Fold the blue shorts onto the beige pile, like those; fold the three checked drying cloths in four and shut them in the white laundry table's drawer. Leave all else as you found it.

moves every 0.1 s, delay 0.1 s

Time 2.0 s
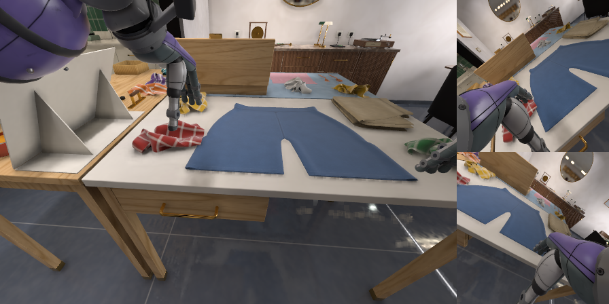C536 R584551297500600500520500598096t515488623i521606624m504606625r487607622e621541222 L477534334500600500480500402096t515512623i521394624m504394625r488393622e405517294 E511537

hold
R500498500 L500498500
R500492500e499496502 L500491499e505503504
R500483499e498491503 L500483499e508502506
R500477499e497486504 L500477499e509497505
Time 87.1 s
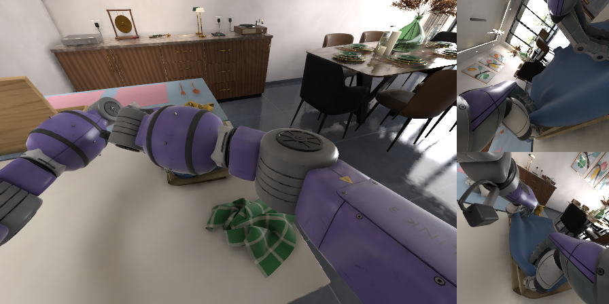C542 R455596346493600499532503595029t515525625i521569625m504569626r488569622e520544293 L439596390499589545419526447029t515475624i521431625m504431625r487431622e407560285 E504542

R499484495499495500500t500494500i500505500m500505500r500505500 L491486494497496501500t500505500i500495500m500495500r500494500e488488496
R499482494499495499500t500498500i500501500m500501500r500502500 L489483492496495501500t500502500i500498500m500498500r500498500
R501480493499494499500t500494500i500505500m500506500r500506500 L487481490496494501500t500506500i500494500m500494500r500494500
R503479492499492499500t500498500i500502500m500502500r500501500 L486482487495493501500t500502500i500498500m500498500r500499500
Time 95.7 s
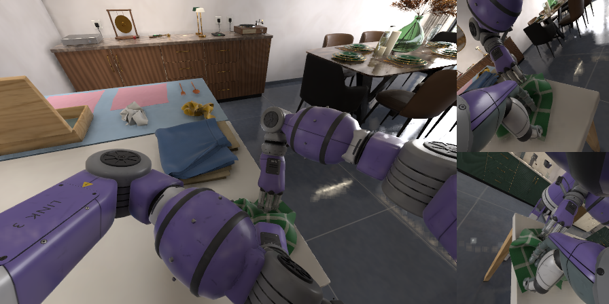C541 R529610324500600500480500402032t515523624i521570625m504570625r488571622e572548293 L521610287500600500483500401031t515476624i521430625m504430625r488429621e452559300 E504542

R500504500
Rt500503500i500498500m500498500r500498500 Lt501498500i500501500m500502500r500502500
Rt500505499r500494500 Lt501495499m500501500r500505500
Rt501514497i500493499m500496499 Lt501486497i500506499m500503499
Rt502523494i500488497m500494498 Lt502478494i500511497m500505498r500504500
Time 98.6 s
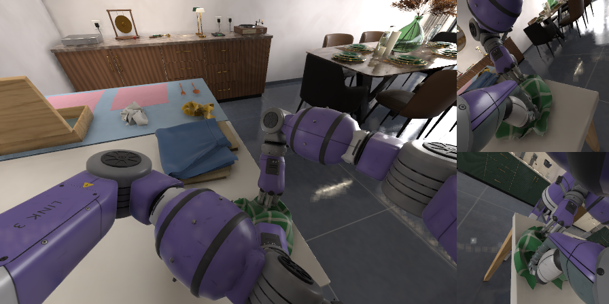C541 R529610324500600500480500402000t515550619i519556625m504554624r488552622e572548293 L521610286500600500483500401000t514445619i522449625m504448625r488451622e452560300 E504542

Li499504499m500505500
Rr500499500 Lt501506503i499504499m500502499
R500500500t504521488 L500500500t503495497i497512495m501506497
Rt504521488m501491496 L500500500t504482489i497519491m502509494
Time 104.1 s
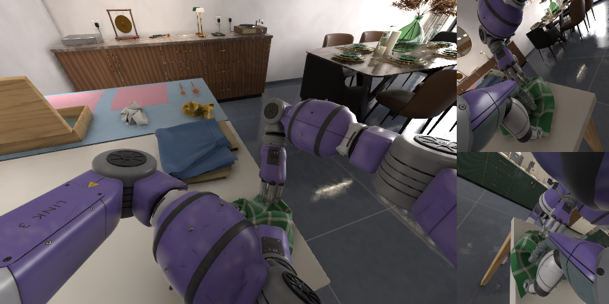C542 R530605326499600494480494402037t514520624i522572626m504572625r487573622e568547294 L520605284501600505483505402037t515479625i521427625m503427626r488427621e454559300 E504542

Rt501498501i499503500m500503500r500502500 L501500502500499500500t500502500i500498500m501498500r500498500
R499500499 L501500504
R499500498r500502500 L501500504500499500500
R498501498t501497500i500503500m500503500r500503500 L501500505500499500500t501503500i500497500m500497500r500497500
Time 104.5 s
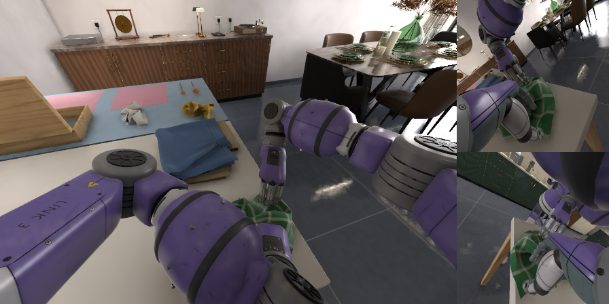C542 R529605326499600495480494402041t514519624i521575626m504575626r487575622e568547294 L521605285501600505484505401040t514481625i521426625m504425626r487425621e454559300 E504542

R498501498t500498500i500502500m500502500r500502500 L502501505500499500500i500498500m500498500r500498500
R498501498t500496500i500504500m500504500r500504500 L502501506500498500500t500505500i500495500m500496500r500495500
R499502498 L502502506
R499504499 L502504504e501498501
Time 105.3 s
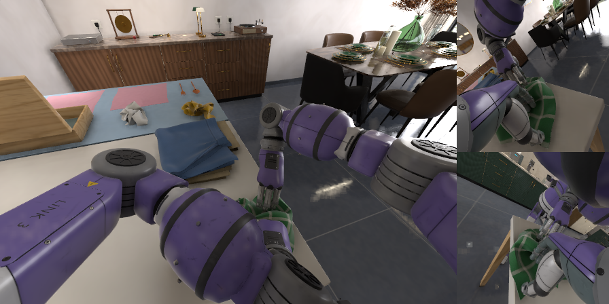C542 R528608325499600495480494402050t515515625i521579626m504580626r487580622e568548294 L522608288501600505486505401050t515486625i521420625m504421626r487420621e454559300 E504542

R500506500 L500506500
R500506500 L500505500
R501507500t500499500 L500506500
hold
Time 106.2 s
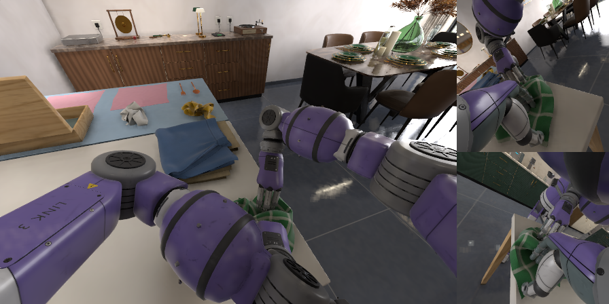C541 R528609326499600496480496402050t515515624i521579626m504580626r487580622e568549294 L522609288501600504487504401050t514486624i521420625m504421626r487420621e454560300 E504542

Rt501507499i500495499m500497499r500494500 Lt502491500i499505500m500503499r500506500
Rt501517498i500490499m500495499 Lt502481498i499511499m500506499r500506500
Rt502528494i500485498m501492499 L500505501502499500500t503468493i500517497m500509498
Rt503536489i500481496m501489498r500497500 Lt504463488i500520495m500512497r500504500
Rt503526491i500485496m500489498r500494500 Lt503476492m500511498r500507500
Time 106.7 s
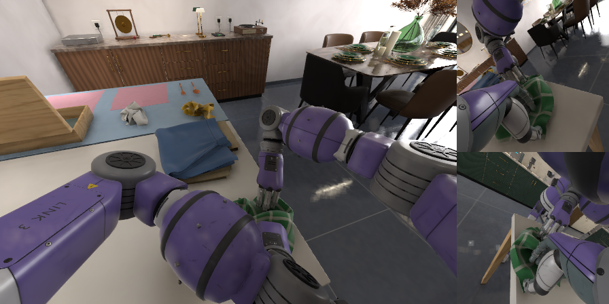C541 R528609326499600496480496402030t515527623i521570625m504575624r487574622e568549294 L522610288501600504487504401027t515471622i520431624m504427624r487426622e454560300 E504542

Rt501510497i500492498m500492499r500492500 Lt501493499i500507499m500508500r500509500
R500501501499500500500t499497503i500497500m500495501r500492500 Lt500504503i500502500m500504501r500508500
Rt499495503i500498500m500498501 Lt499508504i500501501r500506500
Rt499490504i500502501m500501501r500499500 Lt499509504i500500501m500501501r500505500
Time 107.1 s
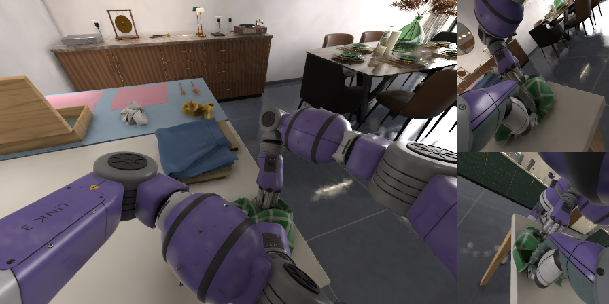C541 R528610325499600494480494402001t517546618i521560623m504564623r487566622e567550294 L522610288501600506487506401000t517453618i521439623m504437623r487434622e454560300 E504542

Rt499486505i500505502m500502502r500501500 Lt499507503
Rt499486505i500507503r500502500 L500501499501501500500t499508503i500497502m500499502r500499500
R501502500t499490504m500502502r500498500 Lt499509503i500494502m500496502r500499500
R501503500499500500500t500499501i500499500m500501500r500496500 L500502500500500500500t500503502i500498501m500498501r500501500
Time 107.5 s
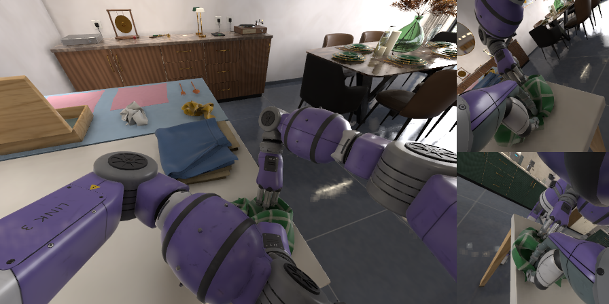C541 R528610325499600494480494402011t516538622i521563625m504565625r487565622e567550294 L522610288501600507487507401007t516461621i521440624m504438624r487439622e454560300 E504542

Rt501510497i500492497m500496498r500495500 Lt501494499i500504499m500501500
Rt502520492i499485495m500493497 Lt502485494i500511496m500505498
Rt503522490i499486495m500492497 Lt502481492i500513495m500507498r500502500
Rt502516493r500499500 Lt501487495i500508497m500505499
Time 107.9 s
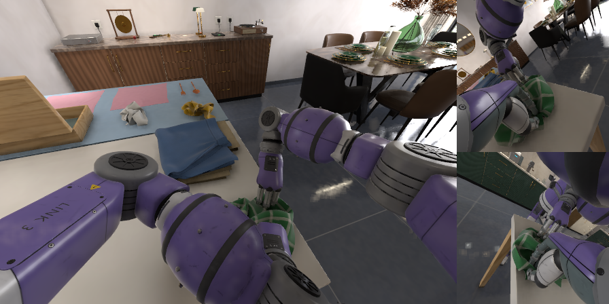C541 R528610325499600493480493402001t516544620i521558623m504562623r487561622e567550294 L522610288501600507487507401002t516457621i521442624m504438624r487439622e454560300 E504542

Rt502513494i500491497m500497500r500499500 Lt501491497i499507498
Rt501511496i500491498r500498500 Lt501493497r500501500
Rt501508497i500493498m500500501r500498500 Lt501496499i499506499m500502500r500502500
Rt500505499i500494499m500501501r500497500 Lt500499500i500504499m500501500
Rt500503499i500495499 L499502499500500500500t500501501i500502500m500501501r500502500
Rt500500501i500497500m500501501 Lt500502502r500502500
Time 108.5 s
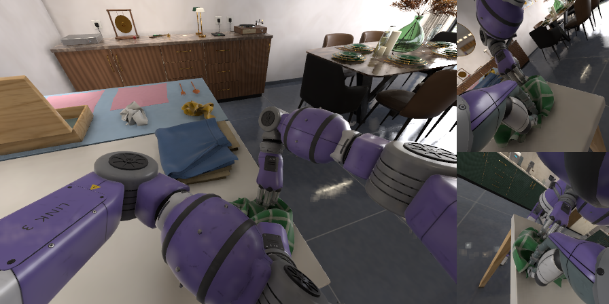C541 R528610325499600493480493402000t516545621i521559624m504558623r487558622e567550294 L522610288501600507487507401000t516454620i521442624m504441624r487442622e454560300 E504542

Rt500499501m500501501r500499500 Lt500503502i500501500m500500501
Rt500498501i500499500 L500502500t500504501
Rt500504499i500495499m500499500r500499500 Lt500498499i500503499m500501500r500501500
R501502500t500507497i499493498m500498499 Lt501496499i500505499m500502500
Rt500508497 Lt501493498i500505499m500503500
Rt502519491i499487495m500495498r500499500 L500501500t502484492i499511496m500505498
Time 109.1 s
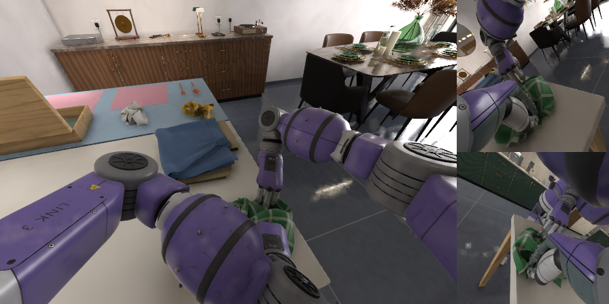C541 R528610325499600493480493402000t516544622i521558625m504558624r487556622e567550294 L522610288501600508487508401000t516455621i521444624m504442624r487445622e454560300 E504542

Rt504527485i499482492m500493497 Lt504475486i499516493m500508497r500501500
R500501500i499481492 Lt504476486i499517492m500508497r500502500
Rt504527485m500494498r500499500 L500500500
hold
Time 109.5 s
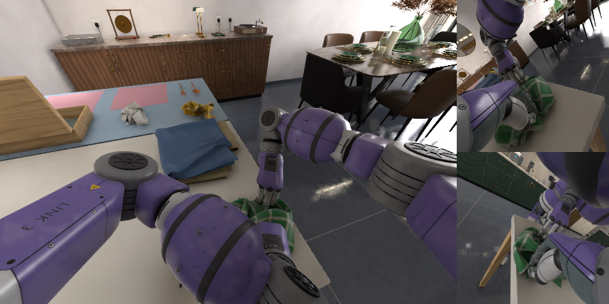C541 R528610325499600493480493402000t515546621i519558625m504555623r487555622e567550294 L522610288501600507487507401000t514449619i522445624m504446623r487446622e454560300 E504542

R500500501i502480492m501494498r500499500 Lt505480488i497517492m501506497r500501500
R500497500500501500500i502479491m501493497r500499500 L500497501t500511506i498499501m500499502r500503500
R500494500500502500500t505527484r500499500 L500494503500501500500t500509506i498501501m500501502r500505500
R500492500500503500500 L500491504i498502501r500505500
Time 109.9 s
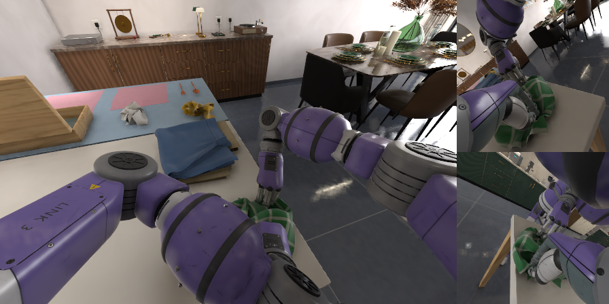C542 R528609325499600493479493402000t514546621i517558625m504555623r487554622e567549294 L522609288501600507487507401000t514450620i522444625m504446624r487448622e454560300 E504542

R500491500500503500500e505493500 L500491505501501500500t501503503i499505500m500504501r500504500
R500491500500503500500 L500491505501501500500t501500501i499506499m500505500
R500493500 L500494504i500507499m500506500e498492503
R500497500500501501500 L500497502500501500500t501498500i500508498
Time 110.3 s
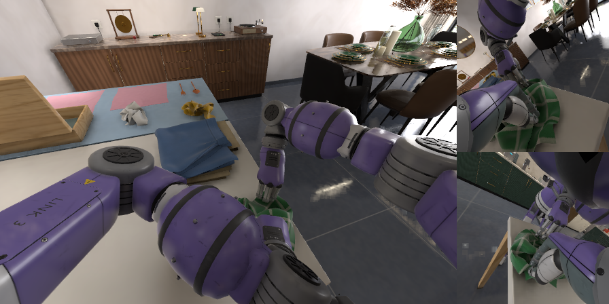C542 R528605325499600493475493403000t514546621i517558625m504555623r487553622e569547294 L522605290501600508485508401000t514455624i521446626m503449626r487453622e453558301 E504542

Lt501495498i499506498m501504498
Lt501501500i499503499m501499499r500496500
Li499502499
Lm500500499
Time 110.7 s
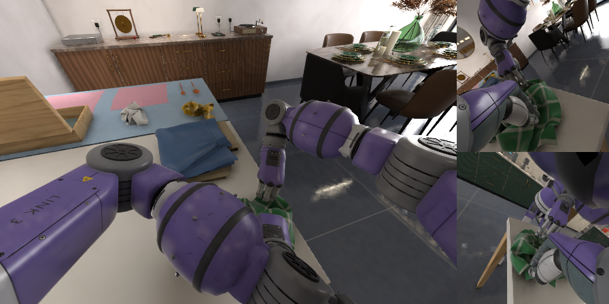C542 R528605325498600493475493403000t514546621i517558625m504555623r487553622e570547293 L522605290501600508484508402000t514456625i521447626m504449626r487451622e453557301 E504542

Lt501499499i500503499m500501499
Lt501498499i500504499
hold
Lt501497499
Lt501498499
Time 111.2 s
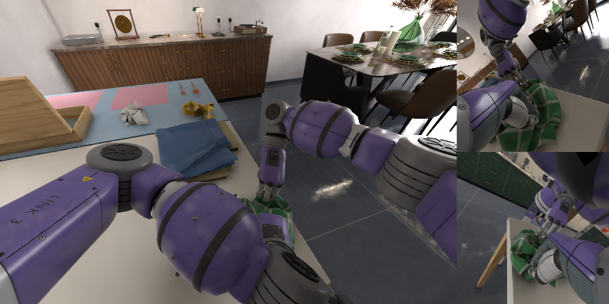C542 R528605325498600493475493403000t514546621i517558625m504555623r487553622e570547293 L522605290501600508484508402000t514456624i522448626m504449626r487449622e453557301 E504542

Li499503499
hold
hold
hold
Lm500501499
hold
hold
Li500503499
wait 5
Lt500497499
hold
hold
Lt501498499i500502499
hold
hold
Lt500497499
Li499503499
hold
hold
Lt501501500i500500499m500499500r500498500
L500500499t500504500i500498500m500497500r500497500
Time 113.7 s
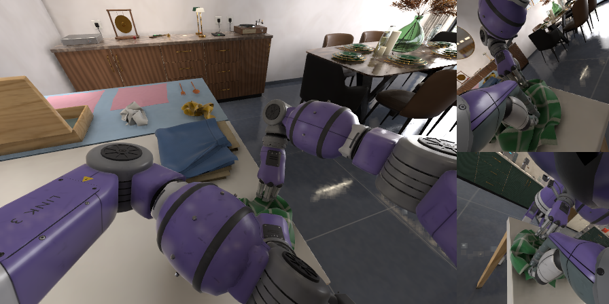C542 R528605325498600493475493403000t514546621i517558625m504555623r487553622e570547293 L522605290501600508484508402000t514456623i522448626m504449625r487449622e453557301 E504542

Lt500511500i501489501m500491500r500492500
L500500499500501500500t500507500i500496500m500496500r500496500
L500500499t500509501i500493500m500492501r500492500
L500500499t501504500i499498499m500497500r500496500
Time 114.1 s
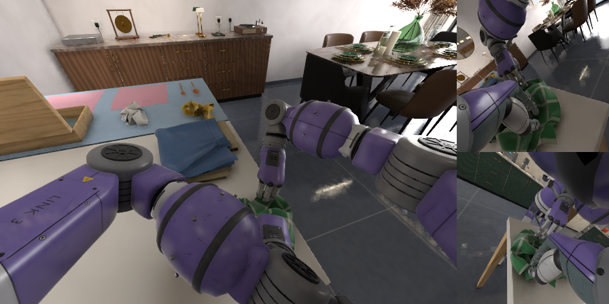C542 R528605325498600493475493403000t514546621i517558625m504555623r487553622e569547293 L522605290501600508484508402007t514464623i522441626m504443625r487443622e453557301 E504542

L500500499t501507501i499494500m500493500r500493500
L500500499500501500500t501503500i499497500m500497500r500497500
L500500499t500505501i500494500m500493500r500494500
L500500499t500502500i500498500m500497500r500497500
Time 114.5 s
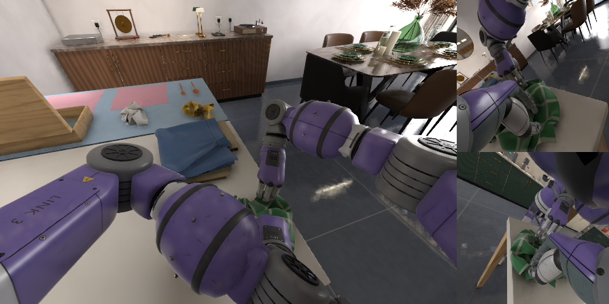C542 R528605325498600493475493403000t514546621i517558625m504555623r487553622e569547293 L522605290501600508483508402019t515470624i521436626m504437625r487437622e453557301 E504542

L500500499t500505500i500495500m500494500r500494500
L500500499t500502500i500498500m500498500r500498500
L500500499500501500500t500506500i500494500m500494500r500494500
L500500499t500502500i500498500m500498500r500498500
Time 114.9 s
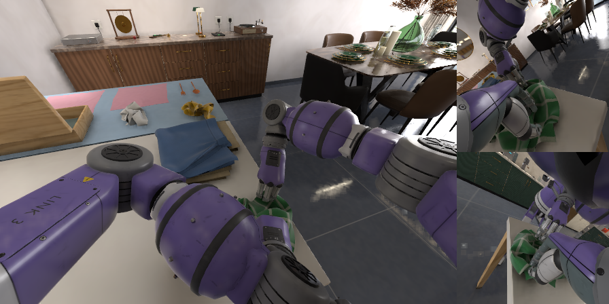C542 R528605325498600493475493403000t514546621i517558625m504555623r487553622e569547293 L522605289501600508482508402028t515475624i521431626m504431625r487431622e453557301 E504542

L499500499t500506500i500494500m500494500r500494500
Lt500502500i500498500m500498500r500498500
L500500499500501500500t500507500i500494500m500494500r500494500
Lt500502500i500498500m500499500r500498500
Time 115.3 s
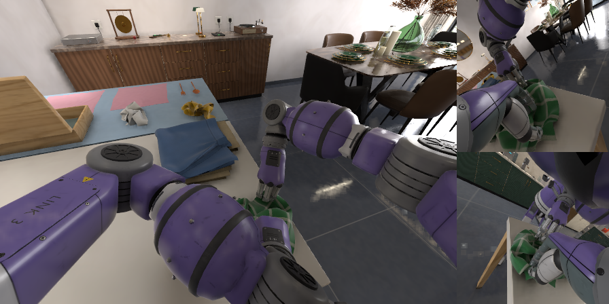C542 R528605325498600493475493403000t514546621i517558625m504555623r487553622e570547293 L522605289502600508481508402038t514479624i521426626m504426625r487426622e453557301 E504542

L500500499t501507500i500494500m500494500r500494500
L500500499t501502500i500498500m500498500r500498500
L500500498t500507500i500494500m500493500r500494500
L500500499500501500500t500502500i500499500m500498500r500498500
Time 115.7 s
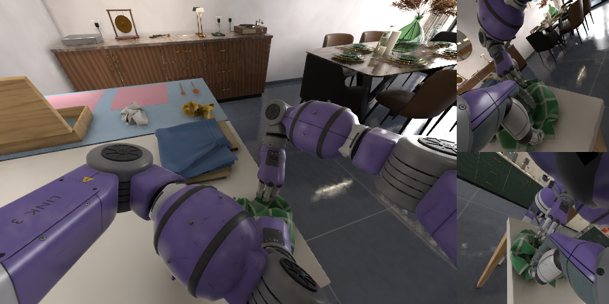C542 R528605325498600493475493403000t514546621i517558625m504555623r487553622e570547293 L522605288502600508481508402047t515484624i521422626m504422625r487422622e453557301 E504542

L500500499t500506500i500494500m500494500r500494500
Lt500502500i500498500m501499500r500498500
Lt500504500i500495500m501496500r500496500
hold
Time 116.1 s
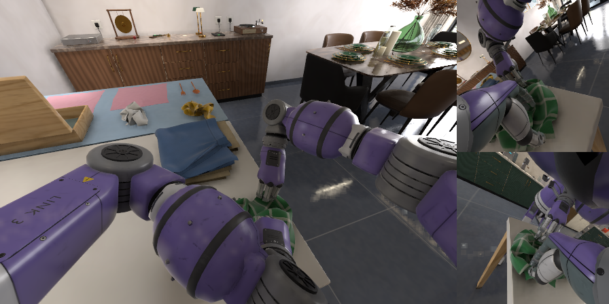C542 R528605325498600493475493403000t514546621i517558625m504555623r487553622e570547293 L522605288502600508480508402057t515489624i521417626m504417625r487417622e453557301 E504542

Lm500498500
hold
Lt500501500
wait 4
L501500500500502500500
L502500501500504500500
L504500502500506500500
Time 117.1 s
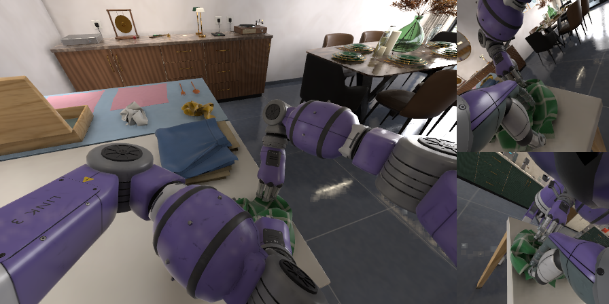C542 R528605325498600493475493403000t514546621i517558625m504555623r487553622e569547293 L522605288502600508479508403061t515491624i521415626m504415625r487415622e453557301 E504542

L506500502499508500500
L507501503499509500500
L508502503499511500500
L508503503499511500500e495491503
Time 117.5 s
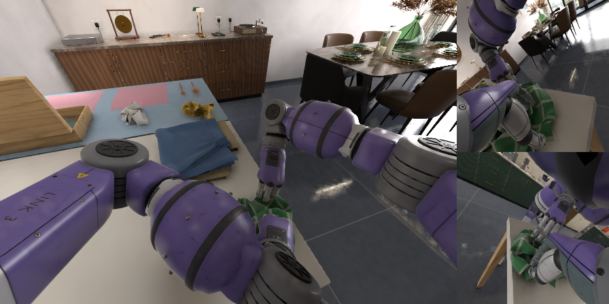C542 R528605325498600493475493403000t514546621i517558625m504555623r487553622e569547293 L524605289502600507469507405061t515491624i521415626m504415625r487415622e451555302 E504542

L508503503499510500500
L505506502499507500500
L503508501
L501508500500501500500
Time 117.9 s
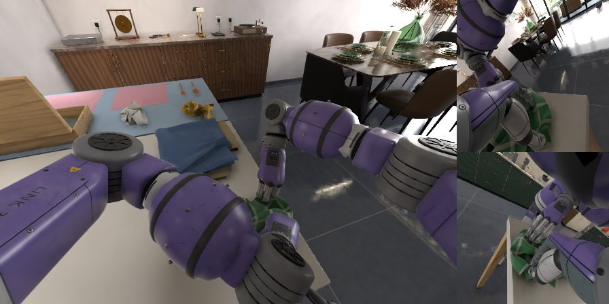C542 R528605325498600493475493403000t514546621i517558625m504555623r487553622e570547293 L527607290503600505456506410061t515491624i521415626m504415625r487415622e449552303 E504542

L500507500
L500506500
L499506500
hold
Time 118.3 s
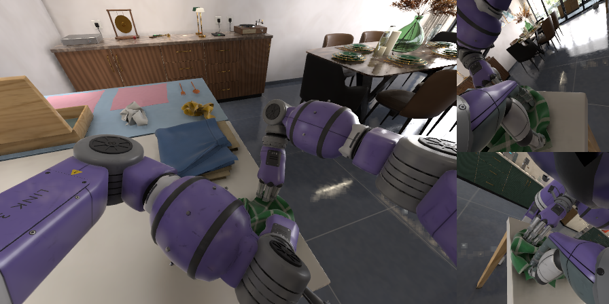C541 R528605325498600493475493403000t514546621i517558625m504555623r487553622e570547294 L528609290503600505455506411061t514492624i521415626m504415625r487415622e449553302 E504542

hold
hold
Lt501498501i500501500m500502500r500502500
Lt501494500i500502500r500505500
Lt502480498i499509499m500506499
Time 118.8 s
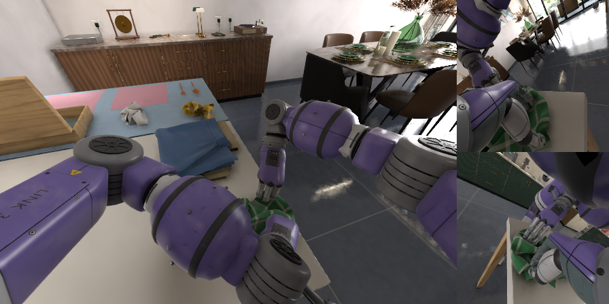C541 R528605325498600493475493403000t514546621i517558625m504555623r487553622e570547294 L528609290503600504455505411060t514491624i521415626m504416625r487416622e449553302 E504542

Lt503466493i499517498m500509498
Lt504459489i499521496m500512497r500504500
Lt503469490i500519496m500513498r500508500
Lt501488497i500512498m500511499r500511500
